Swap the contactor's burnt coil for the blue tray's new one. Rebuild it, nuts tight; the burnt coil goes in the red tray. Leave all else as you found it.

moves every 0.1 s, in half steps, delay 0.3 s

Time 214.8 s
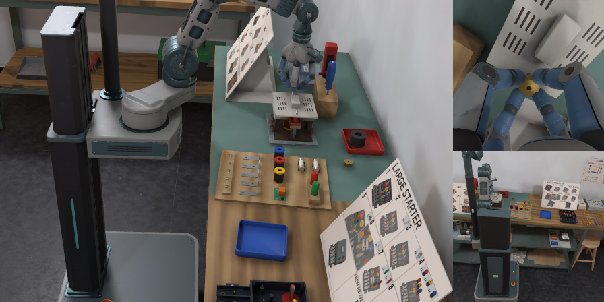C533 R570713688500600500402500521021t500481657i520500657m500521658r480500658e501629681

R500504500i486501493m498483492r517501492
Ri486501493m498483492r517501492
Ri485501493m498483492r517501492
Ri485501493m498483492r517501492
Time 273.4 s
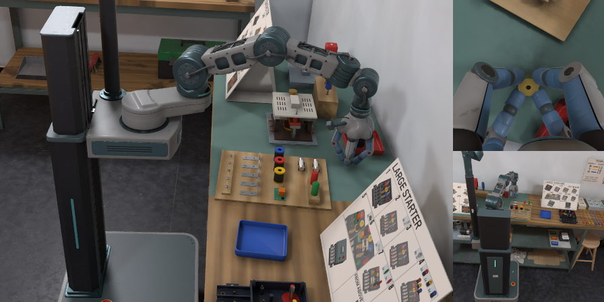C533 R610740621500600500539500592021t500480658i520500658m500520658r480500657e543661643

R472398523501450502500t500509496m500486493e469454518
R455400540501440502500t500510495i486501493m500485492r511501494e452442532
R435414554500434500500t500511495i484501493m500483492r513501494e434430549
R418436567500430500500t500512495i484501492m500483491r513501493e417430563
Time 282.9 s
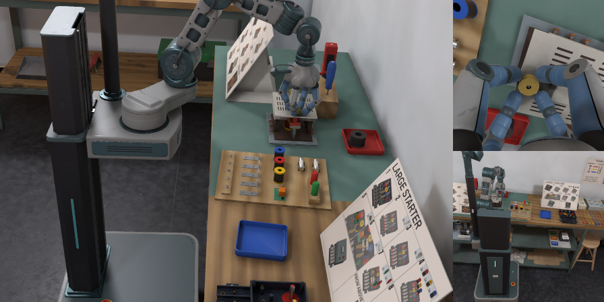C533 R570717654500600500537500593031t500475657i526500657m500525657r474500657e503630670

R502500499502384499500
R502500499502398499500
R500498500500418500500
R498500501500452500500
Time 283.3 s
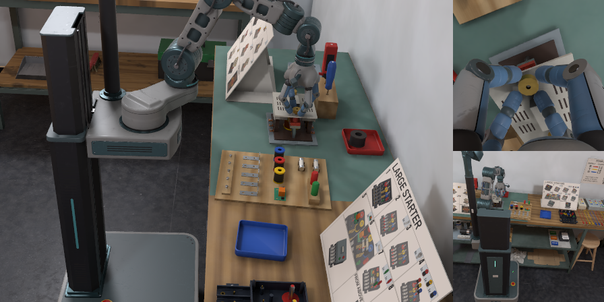C533 R570717655500600500453500588031t500475657i525500657m500525657r474500657e503629670

R500500500
hold
R500500500500500500500
hold
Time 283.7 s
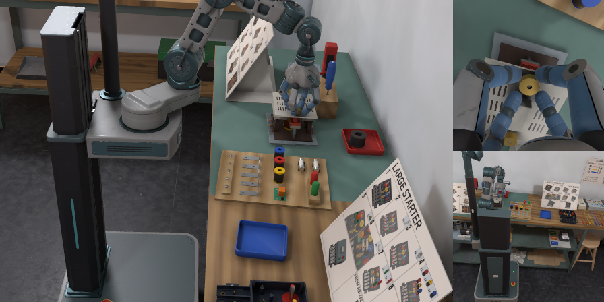C533 R570717655499600500412499547032t500475657i525500657m500526658r475500657e503629669

hold
Rt500505500i495500500m500495500r504500500
hold
Rt500505500i495500500m500495500r505500500
Rt500501500i501500500m500499500r505500500
Rt500501499i498500499m500498499r501500500
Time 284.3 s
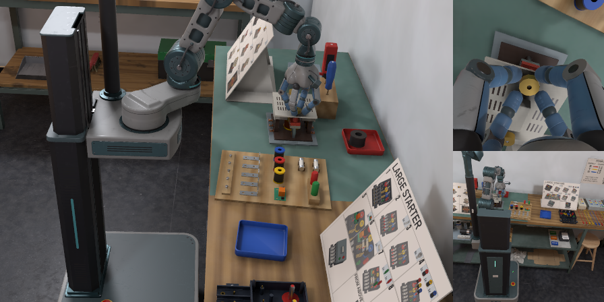C533 R570717655500600500411499546030t500476658i524500657m500525658r475500657e503629669

R500500500t500506497i490500496m500491496r506500497
Rt500510496i484500493m500486493r511500494
Rm500486493r512500494
R500500500500518500500
R500498500500548500500e498506508
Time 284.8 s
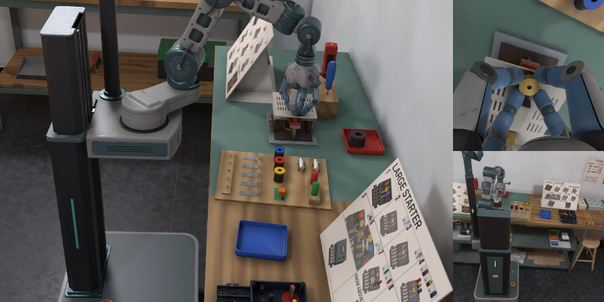C533 R570717655499600500411499546024t500479657i523500658m500522658r479500658e503629669

R500498500500578500500t500508496m500487494
R500500500498600501500t500509496i484500493m500485493r513500494
R500500500498614501500t500511495i483500492m500483492r515500493
R500498500498618501500t500512494i481500490m500481491r516500491
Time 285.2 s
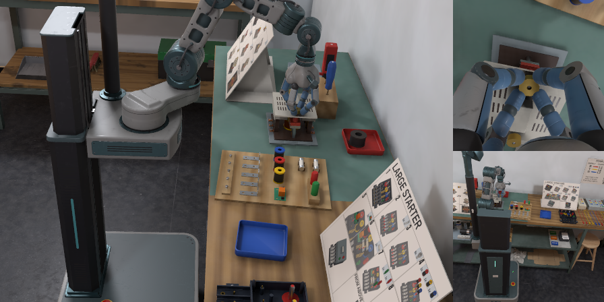C533 R570717654499600501420499560022t500480657i521500658m500521657r480500657e503629669

R501498502498620501500
R501500502498620501500
R501498502500618500500r516500492
R501498502500618500500
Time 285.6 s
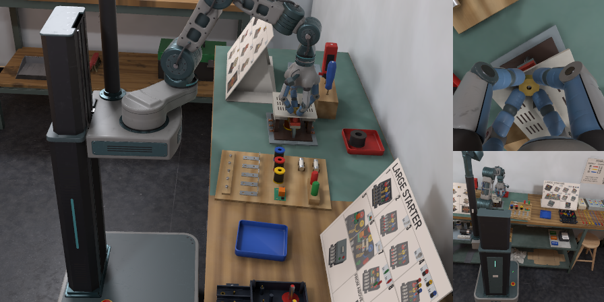C533 R570717654500600500485500599021t500480657i521500657m500521657r480500657e503630670

R501498502498618501500e497508507
R501498502498618501500
R501498502497620499500
R501498502500620500500
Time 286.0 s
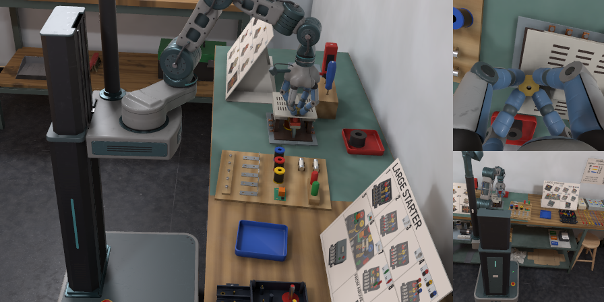C533 R570718654499600501566500575021t500480657i521500657m500520657r480500656e503630670

R501498502500618500500
R501498502500618500500
R501498502498618501500
R503498501498618501500
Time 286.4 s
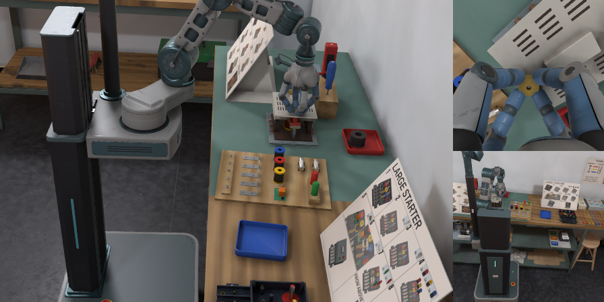C533 R569718654500600500600500498021t500480657i521500657m500520657r480500657e503631671

R503498501498620501500
R502498499499620498500e496508505
R502498499499618498500
R500498500500618500500
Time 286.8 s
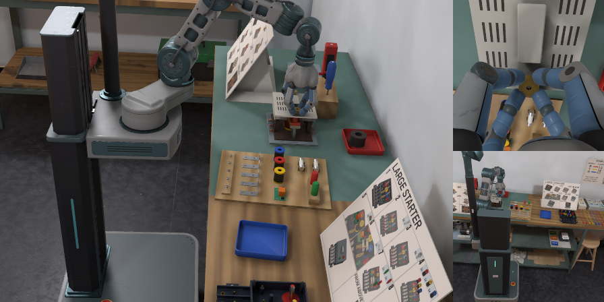C533 R569718655499600500564501423021t500480657i520500657m500521657r480500657e503631671

R502500499498620501500
R502498499498620501500
R500498500500620500500
R500498500500618500500
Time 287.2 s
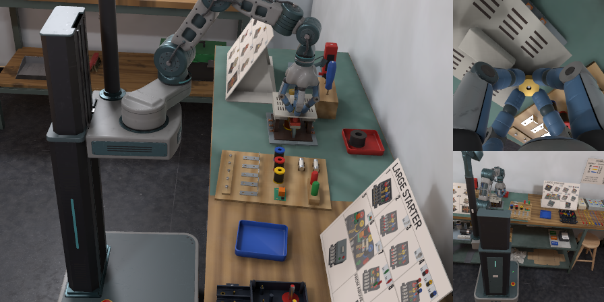C533 R569718655500600501483500401021t500480657i521500657m500521657r480500657e503633672

R500498500498610501500
R500498500498594501500
R500498500500566500500
R500498500500532500500
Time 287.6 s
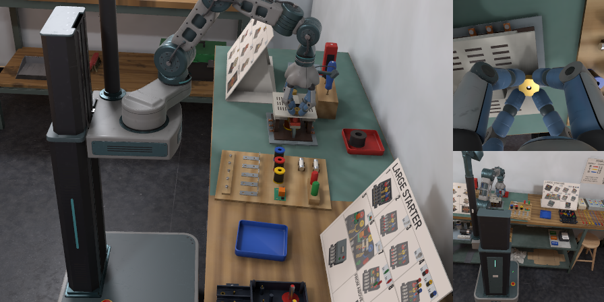C533 R570718655500600501414500449021t500480657i521500657m500521657r480500657e503633672

hold
Rt500508496i487500494m501487494r511500494
Rm501487494
Rm501487494
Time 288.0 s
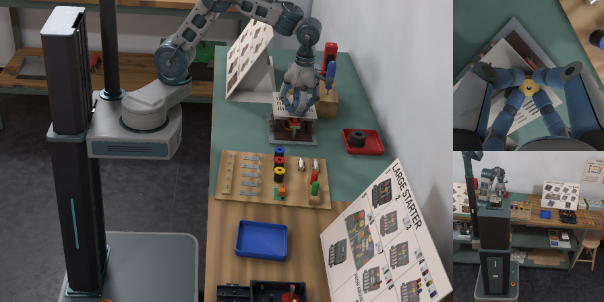C533 R570718655499600501400499496021t500480657i521500657m500521657r480500657e503633672

Rt500508497m501487494
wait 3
R499498498500498500500t500504498i493500497m500493497r506500497
R499498498500494500500t500500499i499500500m500499500r499500500
R500498500500492500500t500498500i502500500m500502500r498500500e495504503
R500498500500488500500t500496500i504500500m500504500r497500500e498506504
R500498500500470500500t500497500
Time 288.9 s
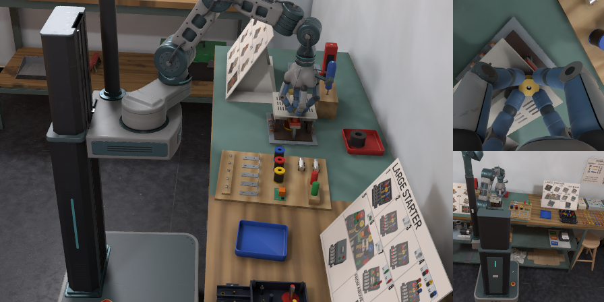C533 R570718655499600500400499495022t500480657i521500657m500521657r480500657e503633672

R500500500500446500500r498500500
R500502500502416499500t500499500
R500500500502394499500
R499498498502384499500
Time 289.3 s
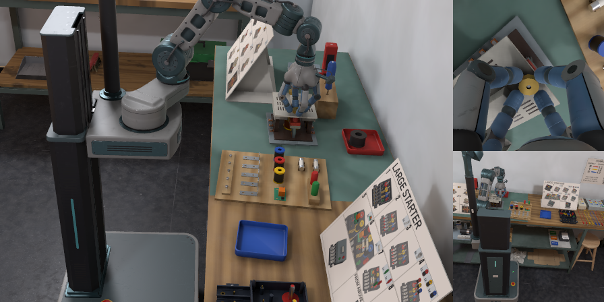C533 R570717654500600500401500483030t500476657i525500658m500525658r477500657e503633672

R500500500502382499500r499500501
R500500500502382499500
R500500500500382500500e499504503
R498500501500380500500
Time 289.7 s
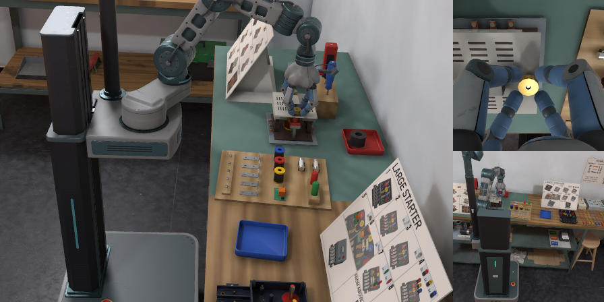C533 R570717654500600500436500423031t500475657i525500658m500525658r476500657e503632672

R499500503502380499500t500498501
R500500500502382499500
R502500499500382500500
R500500500500382500500
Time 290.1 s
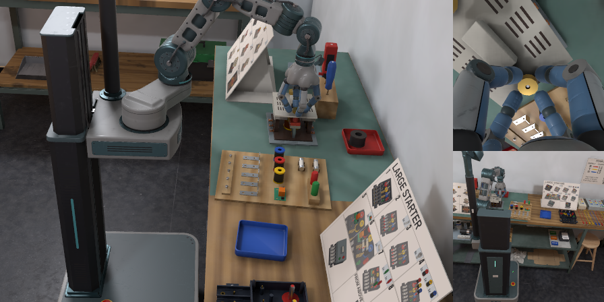C533 R570717655500600500517500401030t500476657i525500658m500525658r475500658e502632672

R500500500500380500500
R499500498502380499500t500501500
R498500501502382499500e500502500
R500502500500382500500
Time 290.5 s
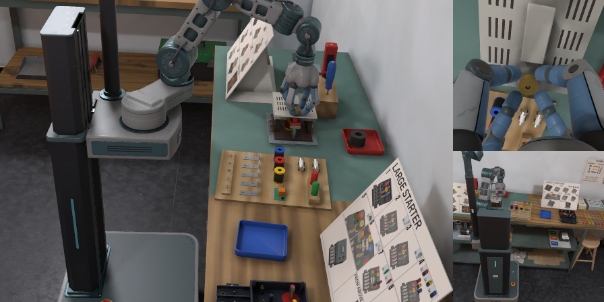C533 R570717655500600500586500449032t500474658i525500658m500525658r475500658e503631671

R501500502500382500500i502500501
R500500500500382500500
R499500498500380500500i501500500
R500500500500380500500
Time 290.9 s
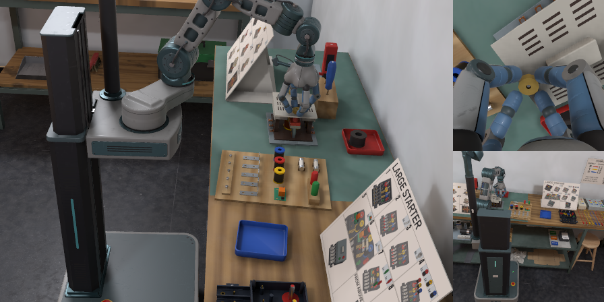C533 R569717654500600501595500532032t500475658i524500657m500525658r475500658e503631671

R500500500502382499500
R500500500502382499500e500500500
R500500500500382500500
R499500503500380500500
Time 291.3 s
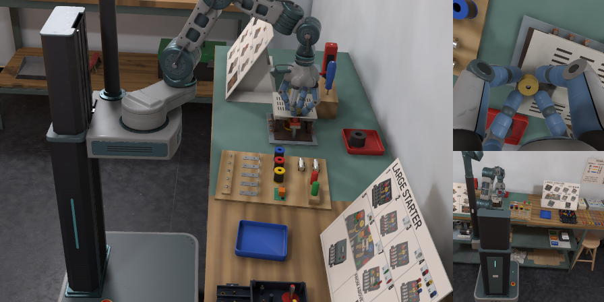C533 R570717654500600500537500593031t500475658i526500658m500525657r475500658e503630670

R500500500502384499500m500502501
R501500497502398499500m500501500
R500498500500418500500
R501500502500452500500
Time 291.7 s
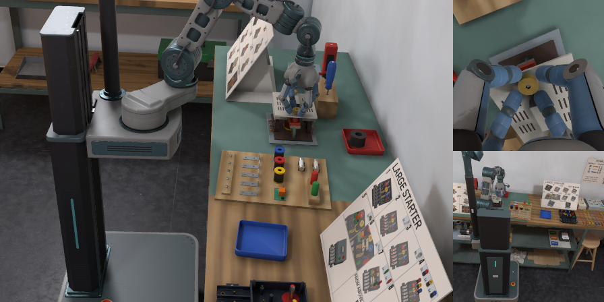C533 R570717655499600500453499588031t500475658i526500658m500525657r475500658e503630670

R500500500500482500500
hold
hold
hold
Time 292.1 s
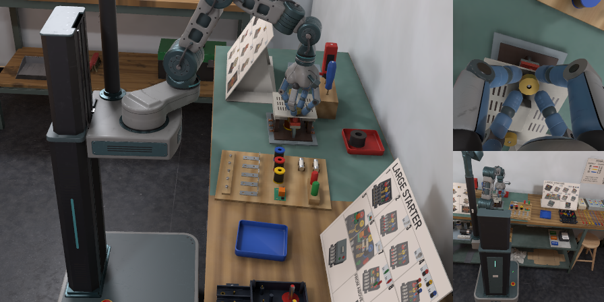C533 R570717655499600500412499548031t500475658i526500658m500526657r475500658e503629669

hold
hold
R499502498
hold
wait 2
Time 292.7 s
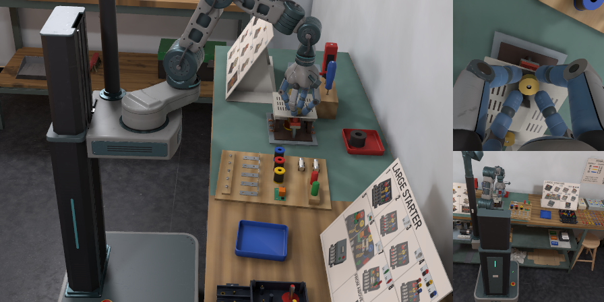C533 R570717655499600500411499546032t500475658i526500658m500526657r475500658e503629669

Rt500506500i495500500m500495500r506500500
hold
Rt500506500i495500500m500495500r506500500
Rt500501499i495500500m500499500r500500499
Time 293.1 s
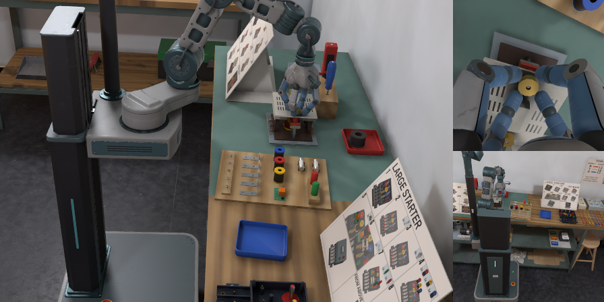C533 R570718654499600500411499546031t500475658i526500658m500525657r475500658e503629669

Rt500505498i495500498m500494498r507500497
Rt500510495i489500494m500487494r514500493
R500500500500506500500t500511495i488500493m500486493r516500493
R500500500500532500500i488500494
R500500500500564500500
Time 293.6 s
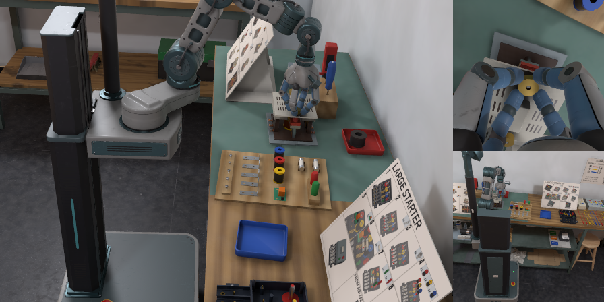C533 R570717654499600500411499546024t500479658i521500658m500522658r478500658e503629669

R500498500500592500500i487500494m500486493r515500493
R500498500498608501500t500511495i486500493m500484492r517500492e497508509
R500500500498616501500t500512494i484500492m500483491r518500491
R500500500498620501500t500513494i483500492m500482491r519500491
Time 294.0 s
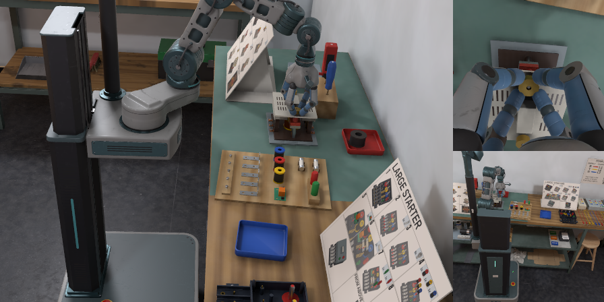C533 R570718654500600501430499572022t500480658i521500657m500521657r479500658e503629669

R500498500498620501500i483500491r519500490
R500498500498618501500
R500498500498618501500
R500498500500620500500
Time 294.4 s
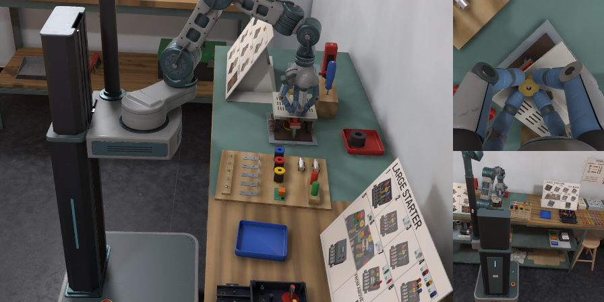C533 R570718654499600501507499600021t500480657i520500657m500521657r480500658e503630670

R500498500500620500500
R500498500498618501500
R500498500498618501500e500508507
R500498500498620501500
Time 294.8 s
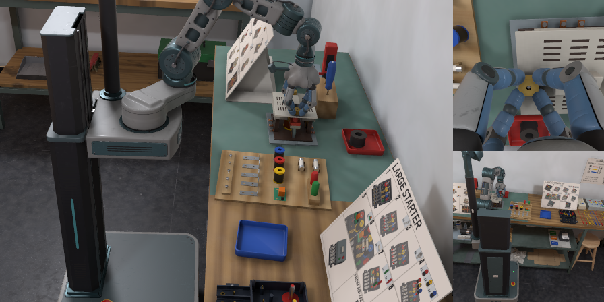C533 R569718654500600501581500559021t500480657i520500657m500521657r480500657e503630671

R500498500500620500500
R502500499500618500500
R502498499500618500500
R502498499498620501500
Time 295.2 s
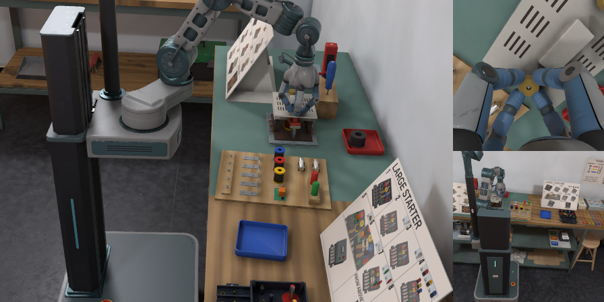C533 R569718655499600500597500477021t500480658i520500657m500521657r480500657e503631672

R502498499498620501500
R500498500500618500500
R499498498499618498500e497506502
R499498498498620501500
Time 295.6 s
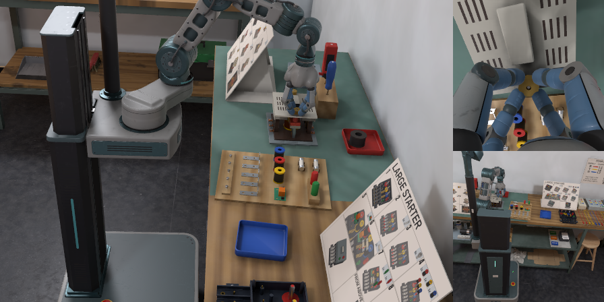C533 R569718655499600500546501411021t500480658i520500657m500521657r480500657e503632672

R499498498498620501500
R499500498500618500500
R499498498499618498500
R499498498498616501500
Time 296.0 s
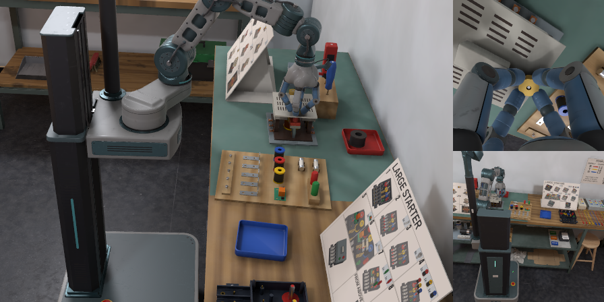C533 R570718655499600500462500408021t500480658i520500657m500521657r480500657e503633672

R499498498498604501500
R499498498500584500500
R499498498500548500500e497506502
R499498498500518500500
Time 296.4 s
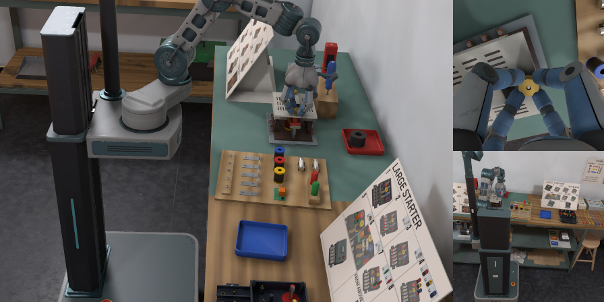C533 R570718654500600500406500467021t500480658i520500657m500521657r480500657e503633672

hold
Rt500511495i485500493m499484492r517500492
Rt500513494i484500492m499482491r519500491
R500498500500496500500t500507497i492500496m500491496r510500496
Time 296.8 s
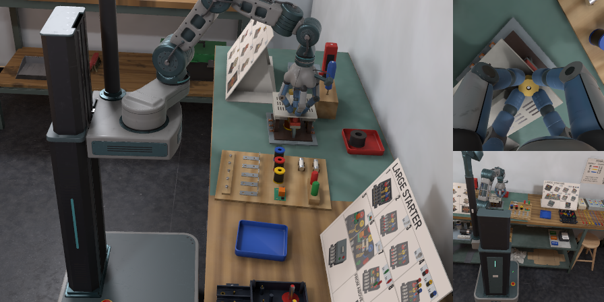C533 R570718654500600501400500497021t500480658i520500657m500521657r480500657e502633672

R500498500500494500500t500501500i500500499m500501500r500500499
R500498500500492500500t500498500i502500500m500502500r498500500
R500500500500490500500t500496500i504500500m500504500r496500500
R498500501500478500500
R498500501500458500500i501500500r497500500
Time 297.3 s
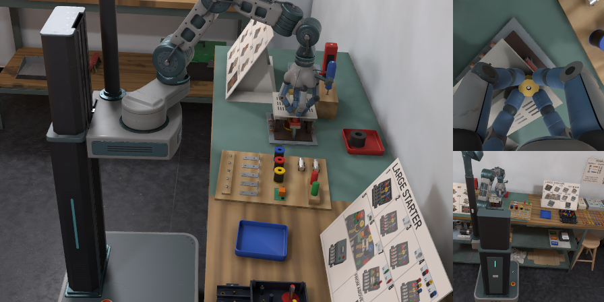C533 R570718654500600501400500495023t500480658i521500657m500522657r479500658e502633672

R498500501500432500500t500499500m500500499r497500500
R500500500500404500500m500499500r497500500
R500500500500388500500
R500500500502382499500t500499499i501500500
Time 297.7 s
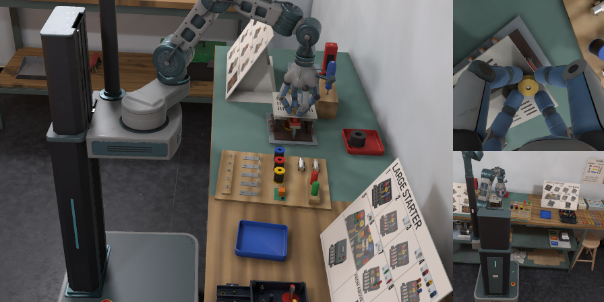C533 R570718654500600501402500478030t500476658i524500657m500525657r477500657e502633672

R499500498502382499500m500501500
R499500498502382499500t500499500i502500501r501500500e500504500
R500500500500380500500
R499500503500380500500
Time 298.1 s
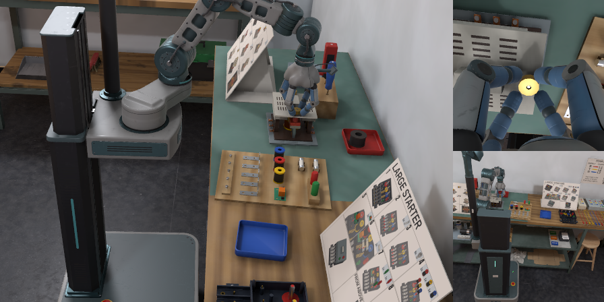C533 R570718655500600500444500417030t500475658i524500657m500525657r474500657e503632672

R501502502500382500500t500498501
R500502500502382499500t500498501
R500500500502380499500
R499500498500380500500
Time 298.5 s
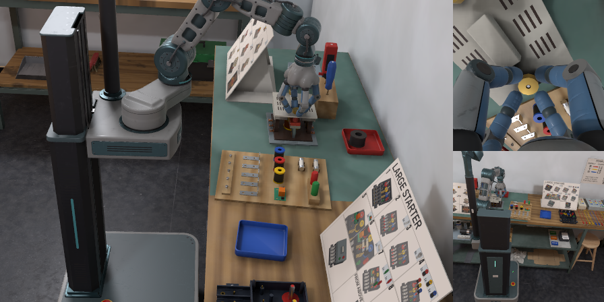C533 R569718654500600500527500404030t500476657i525500658m500526657r475500657e502632672

R500500500500382500500
R501500502500382500500e503502501
R499500503500382500500
R498500501501380502500
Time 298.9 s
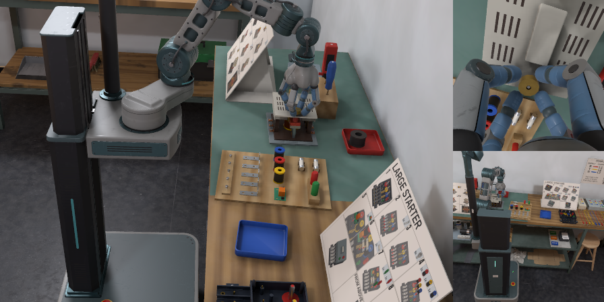C533 R569718654500600500591500459032t500474658i525500657m500526657r475500657e503631671

R500500500500380500500i503500501
R502502499502382499500
R500500500502382499500i501500500
R500500500500382500500e499500503
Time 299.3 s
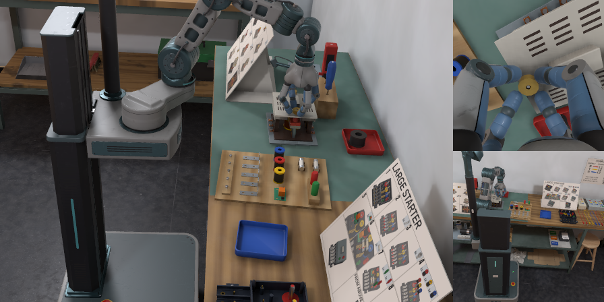C533 R569718655500600500591500542032t500474658i524500657m500526657r475500657e503631671

R500500500500380500500
R499500503500380500500m500501501
R498500501502382499500
R500500500502382499500m500503502
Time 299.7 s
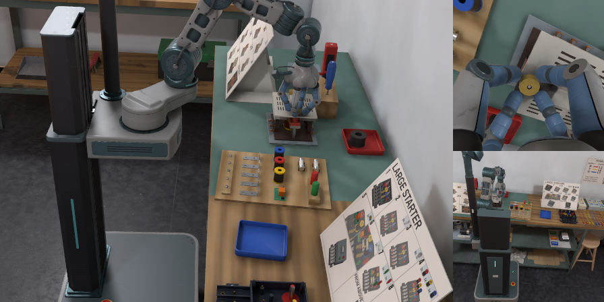C533 R570718654500600501527499596031t500474658i526500658m500524657r475500657e503630670

R498500501502390499500m500502501
R500500500500406500500m500501500e499500503
R499500498500434500500
R500500500500468500500
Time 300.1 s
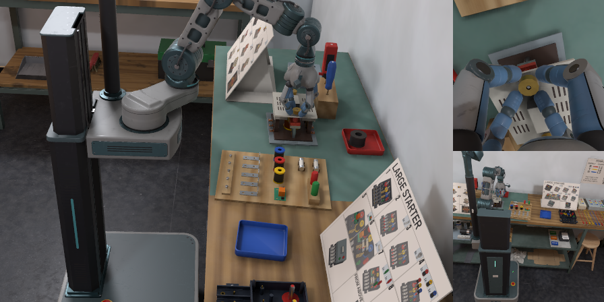C533 R570718655500600501444499583032t500474658i526500658m500525658r475500657e503629669

hold
hold
hold
Rt500506500i495500500m500495500r504500501
